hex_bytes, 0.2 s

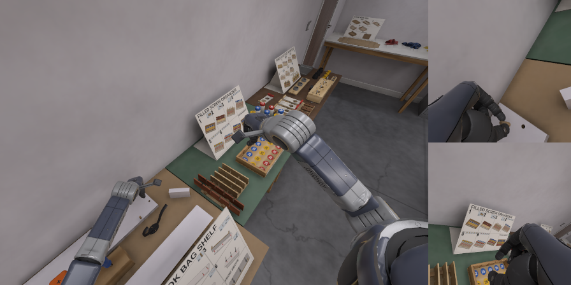R 112 422 437, -5 97 25, -19 -26 95, 9, tips 15 30 125, 15 64 125, 6 44 74, -10 40 66, -21 40 59. L -319 747 411, 0 100 -1, 37 -1 -93, 0, tips 15 -37 125, 16 -57 125, 6 -44 69, -10 -41 62, -21 -40 56. Base. Camera 1707, 0 71 70, 100 0 0

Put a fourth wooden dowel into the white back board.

800800800800800800E728008008008008008008008008008008008008008008008497DD92F800800800FFB800800800800800800800800800800800800800800800800800800
